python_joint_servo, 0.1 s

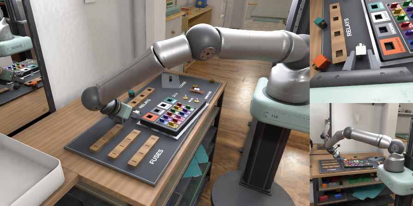R joints 41 75 -24 54 -10 91 -42, 300 -506 29, -75 14 -64, 18 98 0, 30. Torso joints 481. Base. Camera 948 -71 521, -77 -41 -49, -47 88 0
arm.servo_j([0.713, 1.310, -0.423, 0.937, -0.172, 1.585, -0.740])
arm.gripper.move(0.030)
torso.move(0.481)
base.move(0.000, 0.000, 0.000)

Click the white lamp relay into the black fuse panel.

arm.gripper.move(0.000)
